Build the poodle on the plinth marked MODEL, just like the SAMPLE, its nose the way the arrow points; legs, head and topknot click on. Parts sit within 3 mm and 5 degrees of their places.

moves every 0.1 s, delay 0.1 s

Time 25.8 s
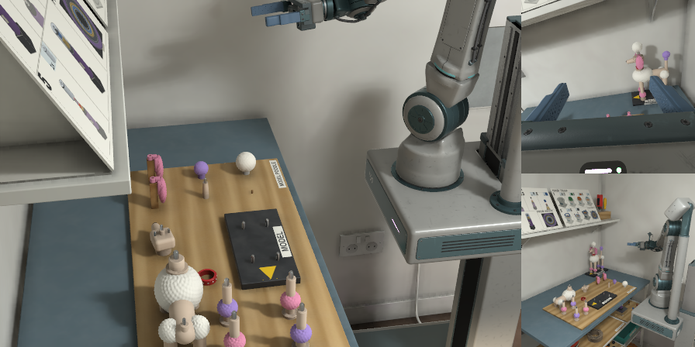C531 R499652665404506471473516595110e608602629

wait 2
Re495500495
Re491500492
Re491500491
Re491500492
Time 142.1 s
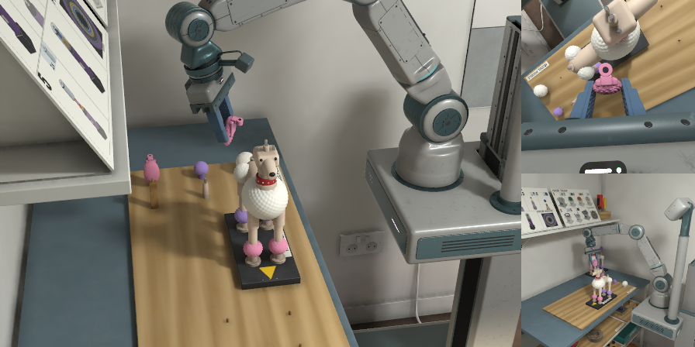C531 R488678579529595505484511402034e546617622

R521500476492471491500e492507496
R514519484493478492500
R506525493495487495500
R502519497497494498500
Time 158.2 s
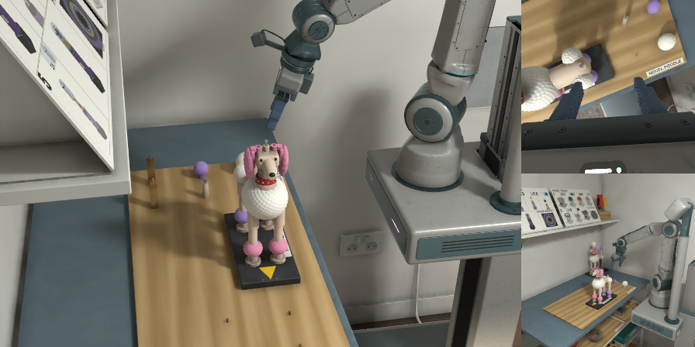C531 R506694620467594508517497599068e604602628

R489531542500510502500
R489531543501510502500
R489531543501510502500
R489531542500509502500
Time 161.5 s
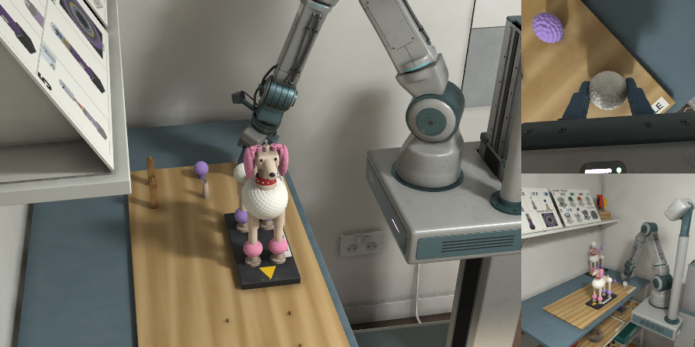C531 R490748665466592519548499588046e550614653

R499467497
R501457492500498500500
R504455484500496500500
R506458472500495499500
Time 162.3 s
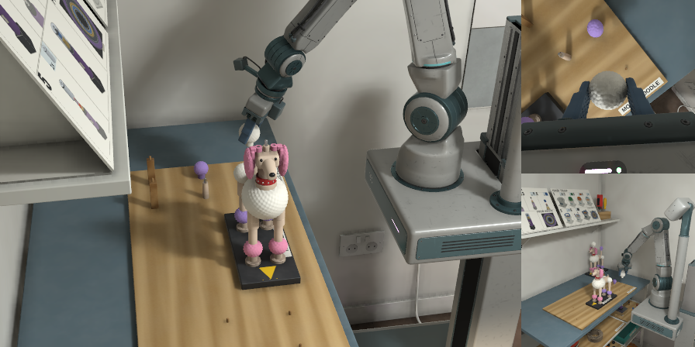C531 R495715646465592516538499592046e581602642

R507465460500494499500
R507465460500493499500
R508465460499493500500
R509465460499493500500
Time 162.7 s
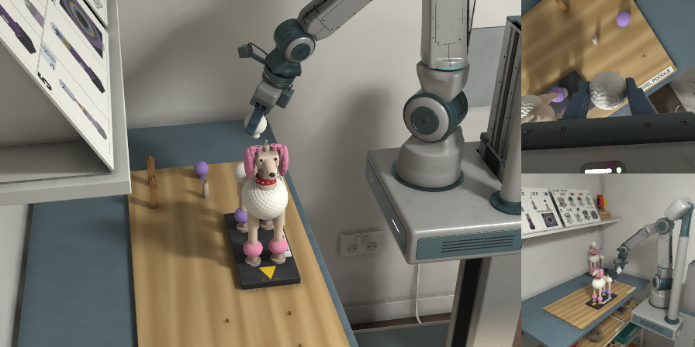C531 R498702631464592513530499595046e595601632

R508465460500493500500
R507465460500493500500
R508465460500493500500
R508465460500493500500e515502492
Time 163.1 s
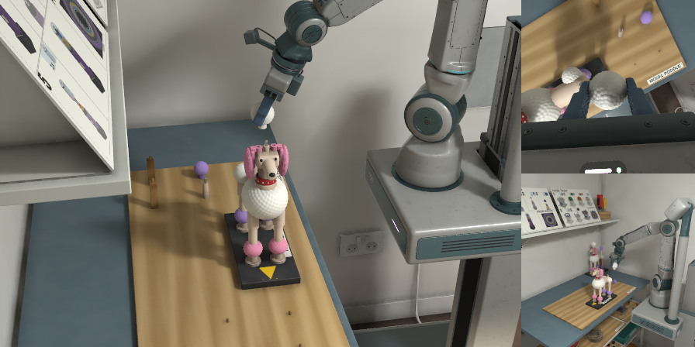C531 R502687614462592509520499598046e604602628

R508465460500493500500e512502493
R507465460500493500500e507501497
R508465460499493500500e503501499
R508465461499494500500
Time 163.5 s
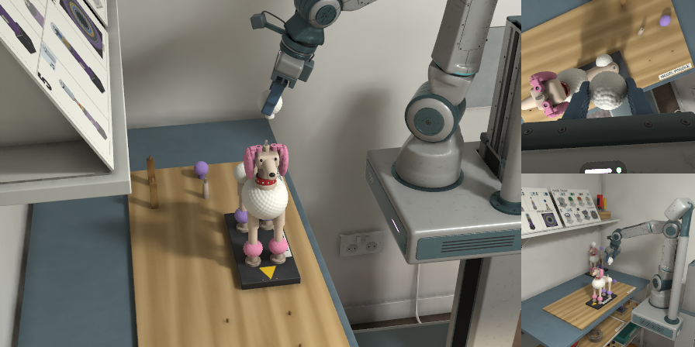C531 R506670594462592504509499600046e608603626

R508466459500495500500
R508470458500495500500
R507486463500496500500
R505509473500497501500
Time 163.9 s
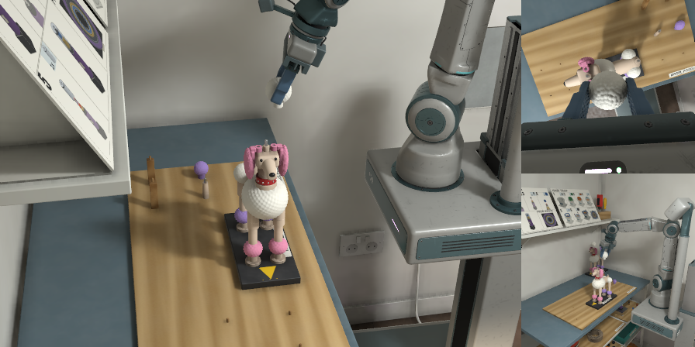C531 R509658579461592502502499600046e604602627

R502523485500497501500e493499500
R501523494499498500500e497500499
R500515499
R500506500
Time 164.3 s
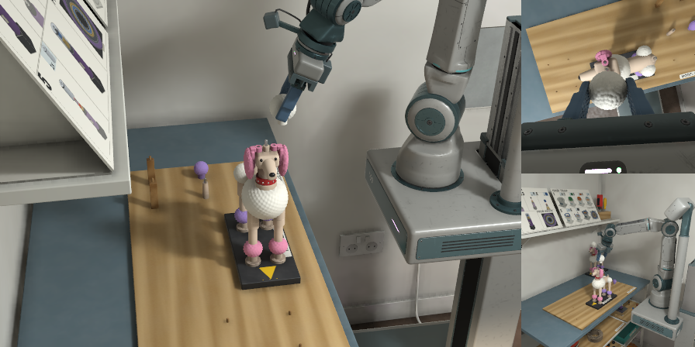C531 R510666573461592500499499600046e601602628

hold
hold
R496501500
R491503500
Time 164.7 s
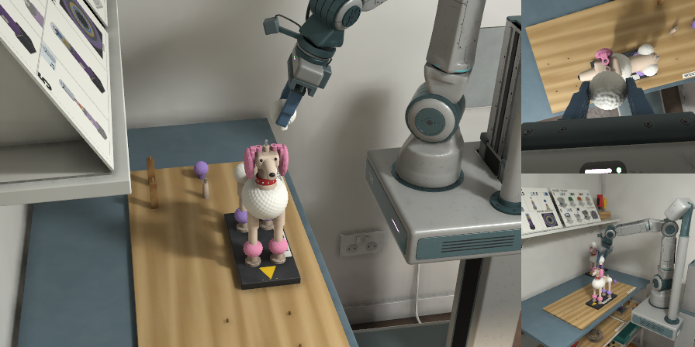C531 R510667573461592500499499600046e600602628

R488504500
R488504500
R489504500
R490504500
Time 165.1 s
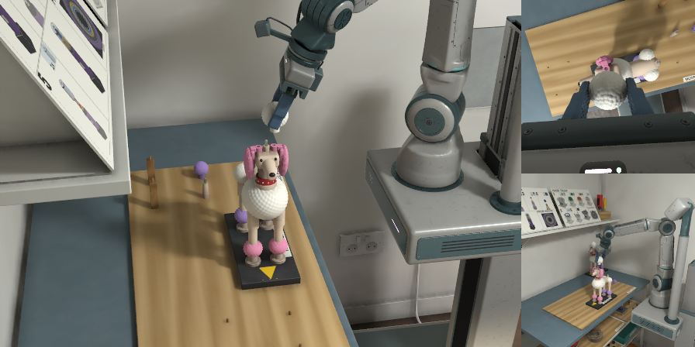C531 R506669573461592500499499600046e593601631

R493504500
R496504500
R498504500
R499503500
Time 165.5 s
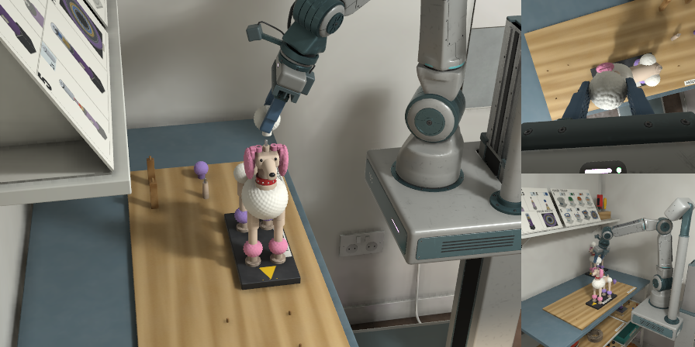C531 R503671573461592500499499600046e589602632

R500502500
hold
hold
hold
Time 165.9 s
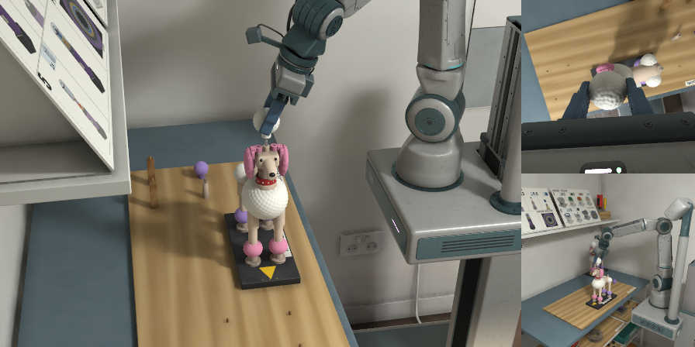C531 R503671573461592500499499600046e588602632

R500502500
R500504500
R500507500
R501508500
R501505500
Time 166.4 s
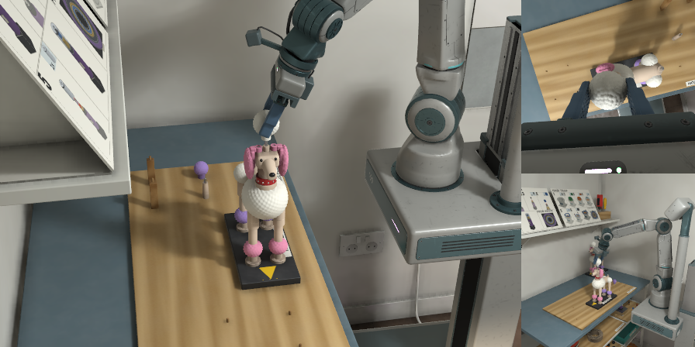C531 R503674573461592500499499600046e587602633

hold
R500500500
hold
R500501500
R500503500
R500506500499500499500
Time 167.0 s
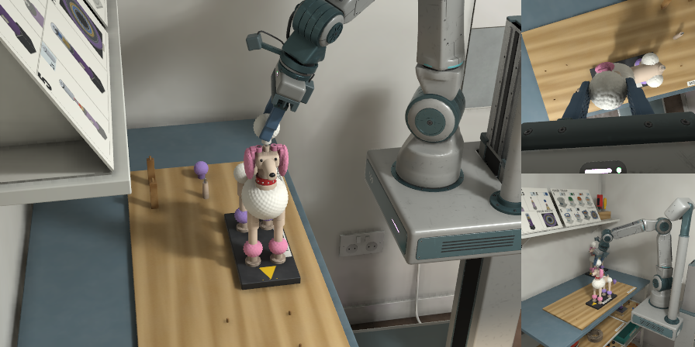C531 R503675573461592500499499600046e587602633

R500508500
R500509500
R500512500
R500516500500500499500
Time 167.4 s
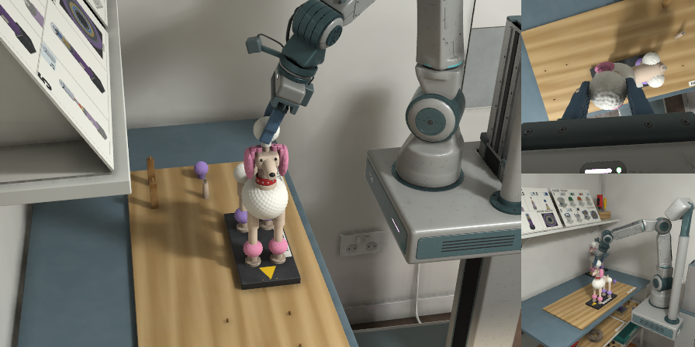C531 R503676573461592500499500600046e586602633

hold
hold
hold
R500508500500500498500
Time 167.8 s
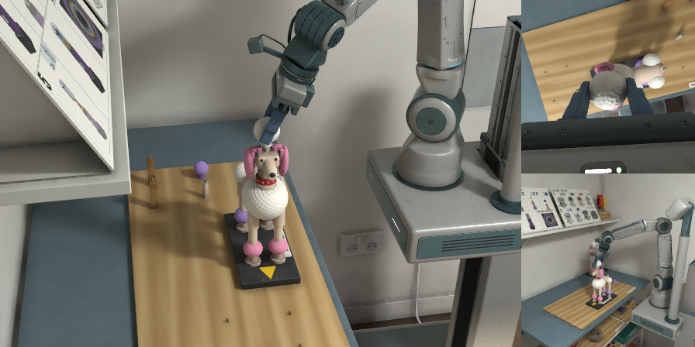C531 R503676573460591500499500600046e587602633

R500502500500500499500
R500500500
R500500500499500500522
hold
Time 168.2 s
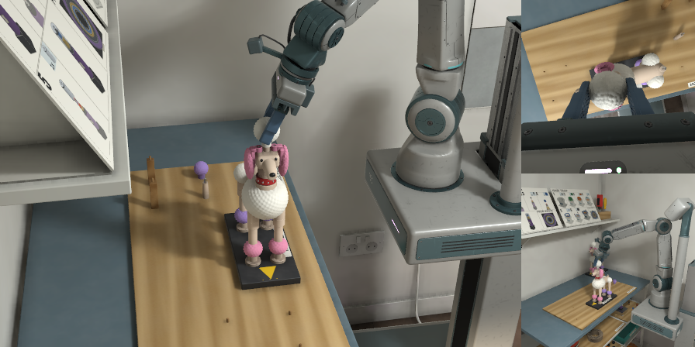C531 R503676573460592500499499600058e588602633

hold
hold
hold
hold
R502488500
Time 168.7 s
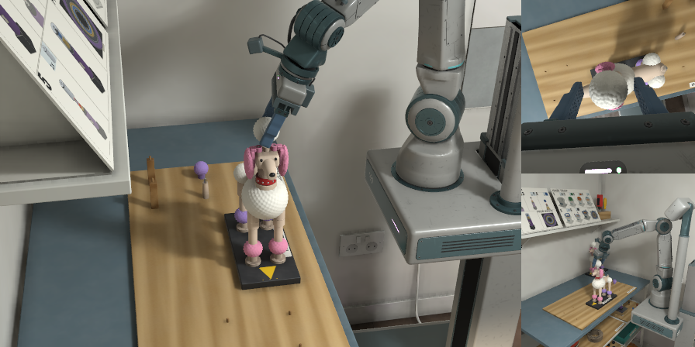C531 R503676573460592500499500600068e588602633

R505474502
R507461506500501500500
R505459513500502500469
R496471528500502500500e525501489
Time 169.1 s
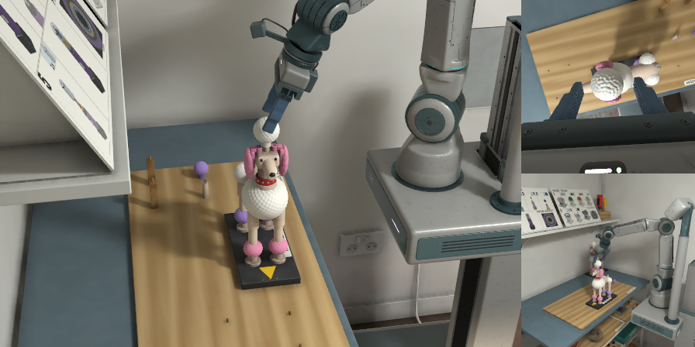C531 R505664575460592500500500600068e598602629

R489489541500502500500e518501492
R484508546500503499500e507501498
R482519545500503499500e498500502
R480525545500503500500
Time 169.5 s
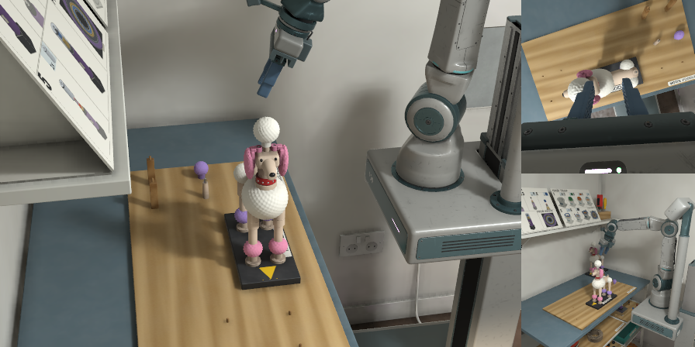C531 R500662591461592501504501600037e602602627

R481525544501504500500
R481525544501504500500
R481526543500504500500
R481528543500504500500
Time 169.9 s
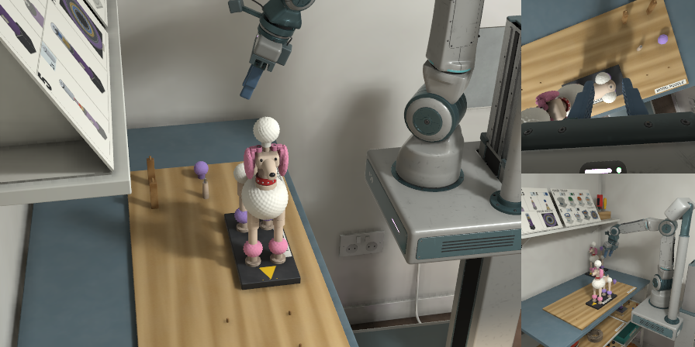C531 R491672610461592503509500600037e596601631

R481529541500504500500
R482534536500504500500
R483538532500503500500
R484543526501503500500
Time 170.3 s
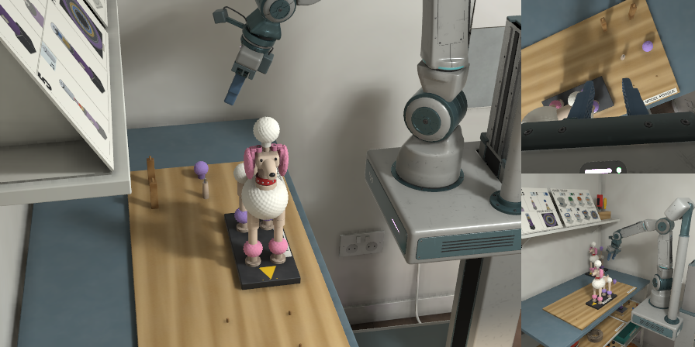C531 R483686626462592505515500599037e585602638

R485546521501504501500
R486549514500504501500
R488550509500503500500
R489551506500503500500
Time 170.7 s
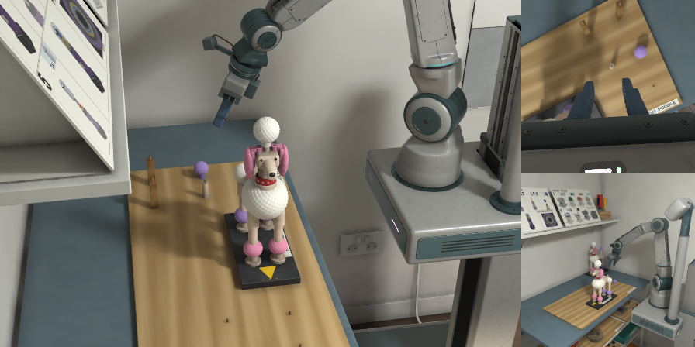C531 R477706634462592508520500598037e570605646

R490552503
R491550502500502500500e461517504
R492545502500502500500e463517499
R493536502e471514494
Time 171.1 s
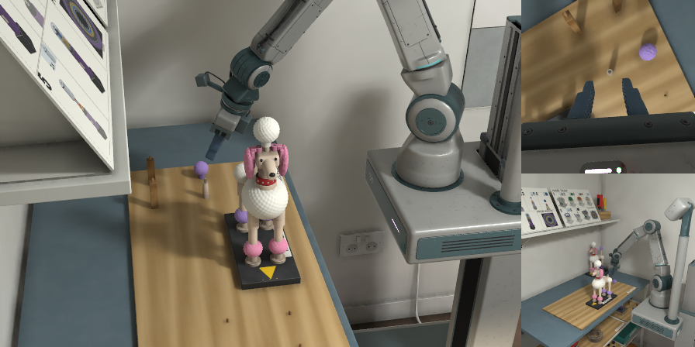C531 R472727636462592509523500597037e553612648

R495526501e479511492
R498514501e489506495
Re496502498
hold
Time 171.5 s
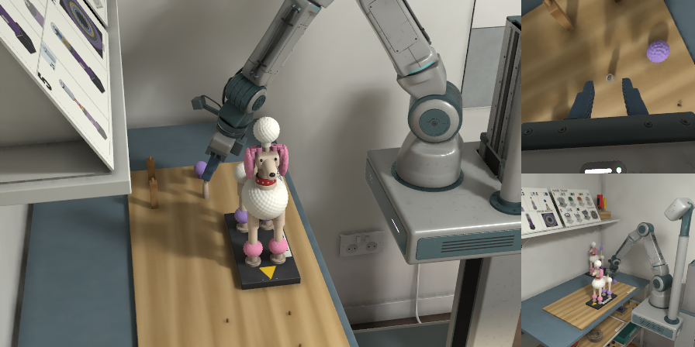C531 R471737636462592509523500597037e547615645

R500500500
R499502500
R497509501501501501500
R496518502
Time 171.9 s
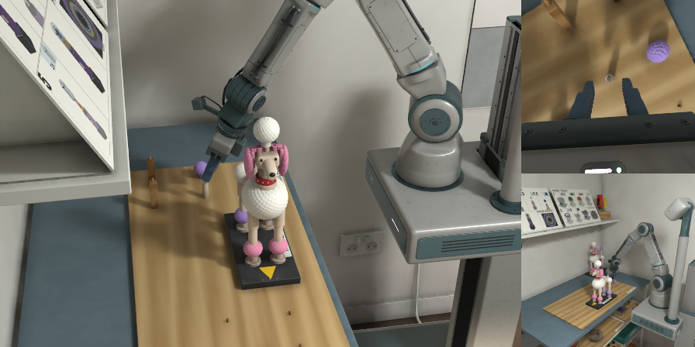C531 R470737636462592509524500597037e546616644

R494526502
R494529503
R495524502
R497517500
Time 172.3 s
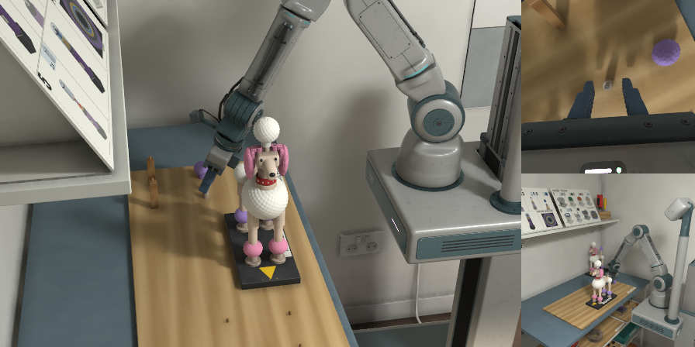C531 R468749637461592510524499597037e537621638

R499508501
hold
hold
hold
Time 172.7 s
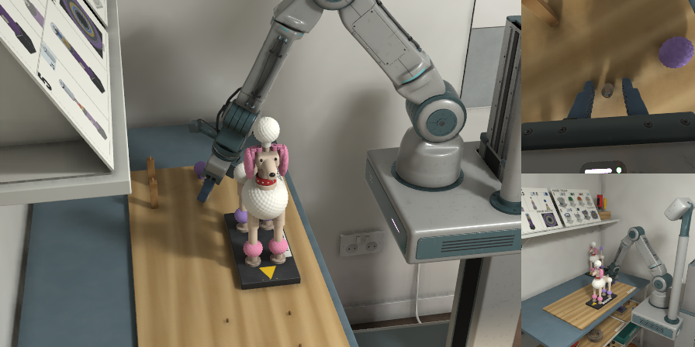C531 R467751638461592510524499597037e536623635

R500500499500500500463
hold
hold
hold
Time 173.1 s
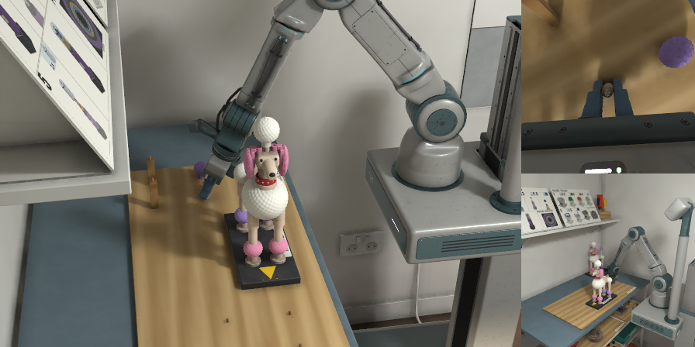C531 R467751637461592510524499597013e536623635

R500498500
R499486500
R500472500
R502459498
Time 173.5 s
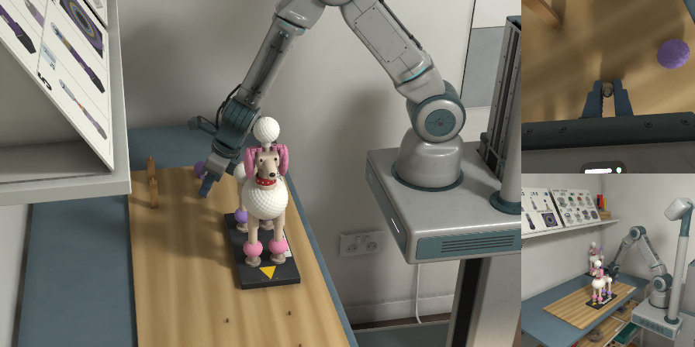C531 R467746637461591510524499597013e539620641

R505451495500499500500
R510448489500498500500
R515450483500497500500
R519454477500497500500
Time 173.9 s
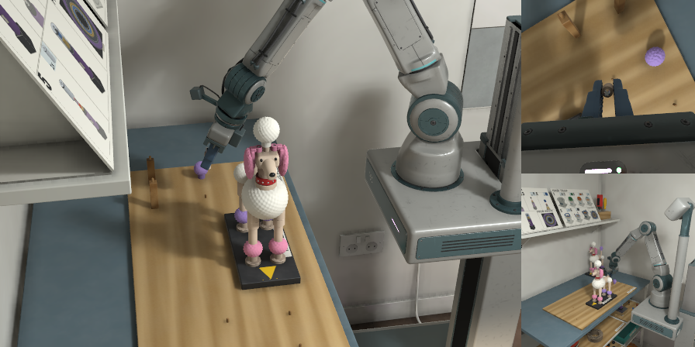C531 R473722632460591509521499598013e555611646

R522456474500497500500
R524457473500497499500
R524458473500497499500
R523458473500497500500
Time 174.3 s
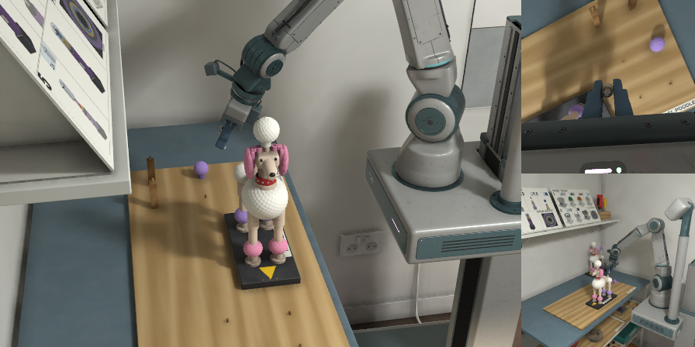C531 R482706622461592508518499598013e573604642

R524458473500497500500
R525459472499497500500
R524465472499497500500
R520489476500497499500
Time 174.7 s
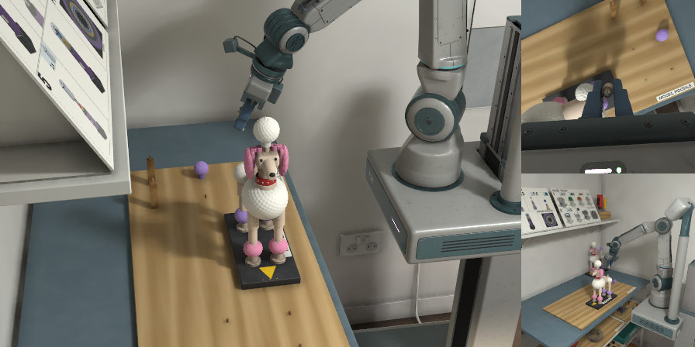C531 R492689610460591506513500599013e592601633

R514513483
R506523492
R502519497
R501510500
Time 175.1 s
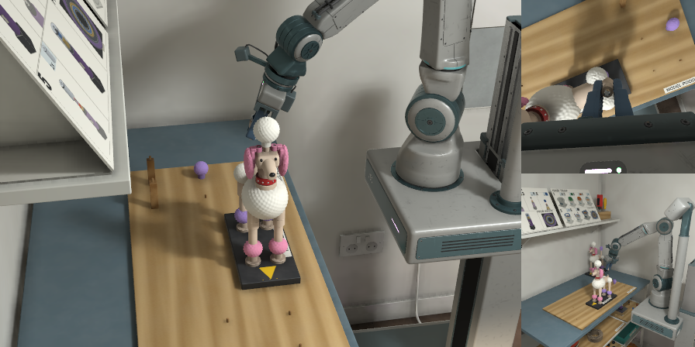C531 R496696605460592505512499599013e590601634

hold
hold
hold
R500509499
R501517498
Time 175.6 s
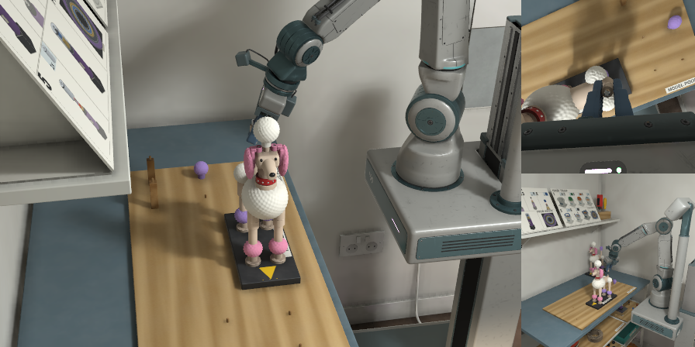C531 R496698605460592505512499599013e589601634

R501517499499499501500
R500512500
R501506500500500500500
hold
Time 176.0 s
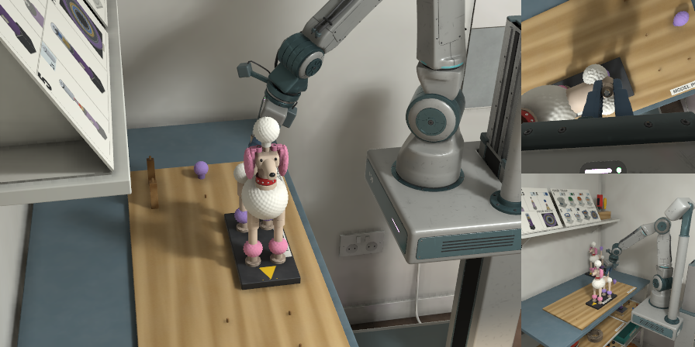C531 R496703605460591505511500599013e586602635

hold
hold
R500504500
R500508500
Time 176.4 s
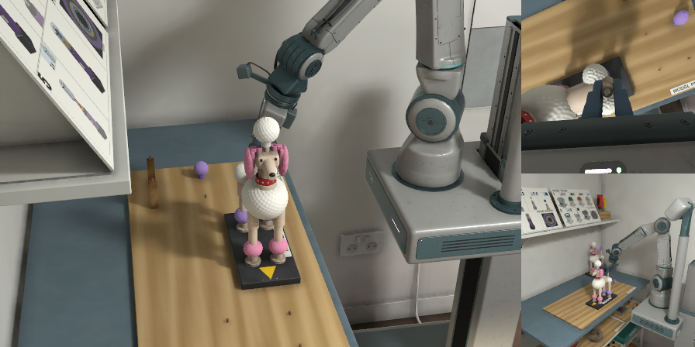C531 R497704605460591505511500599013e585602635

hold
R500502500
hold
hold
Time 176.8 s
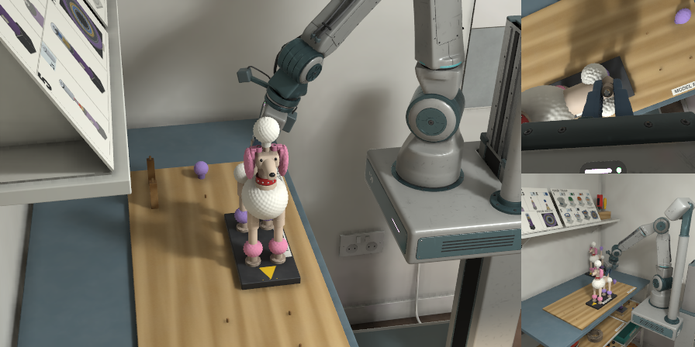C531 R497705605460591505511500599013e584602636

R500500500500500500524
hold
hold
hold
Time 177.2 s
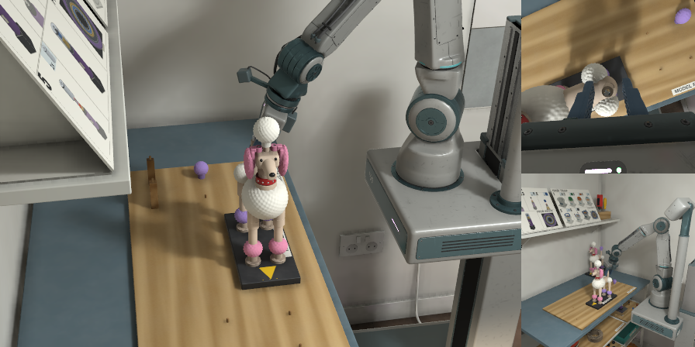C531 R497705605460591505511500599037e584602636

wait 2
R503486500
R505471500
R508456502500502500500
R507453507500503500518
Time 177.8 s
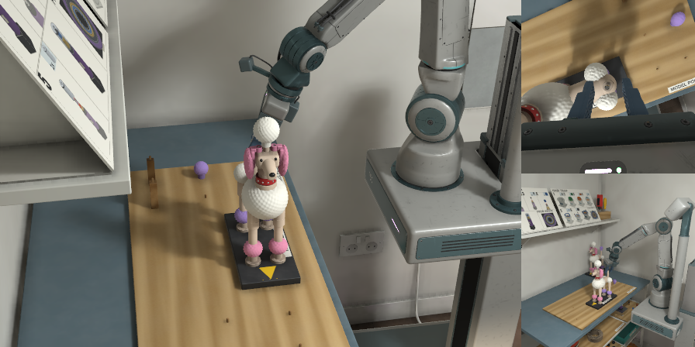C531 R499695605460591505512500599037e594601632

R497465520500504500500
R487485534500505500500
R479509541500505499500
R477527540500506499500
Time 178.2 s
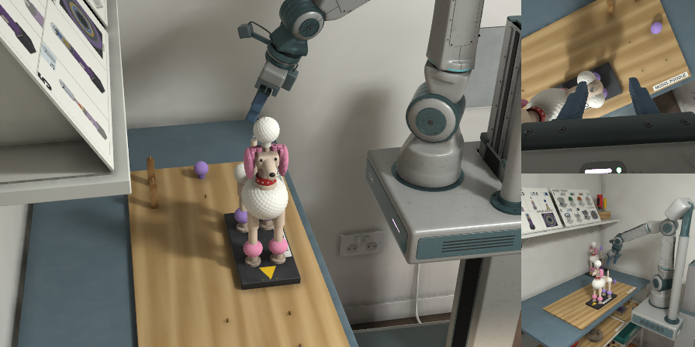C531 R494687617461592507519500598055e597601632

R476536538500506500500
R476538537500506500500
R477537536500506500500
R477537536500506501500
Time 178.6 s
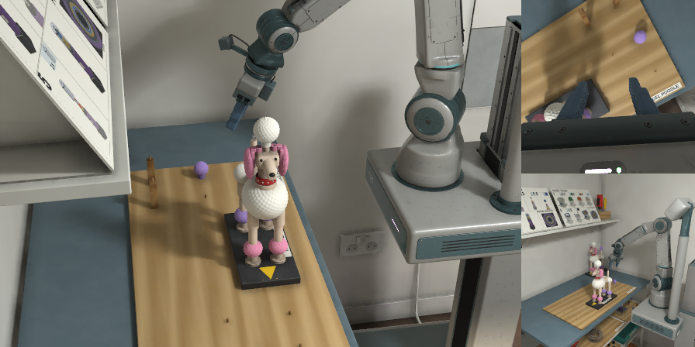C531 R484703633462592511527500596055e580602640

R476537536500506501500e459512525
R476537536501506500500
R476537537501505500500
R477538534500504501500
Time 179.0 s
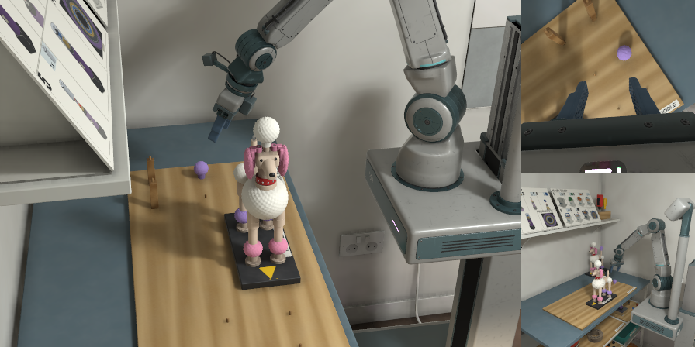C531 R474719648463592514535499594055e562608650

R480540529500504501500
R483541523500504501500
R488535513
R493527506501501500500
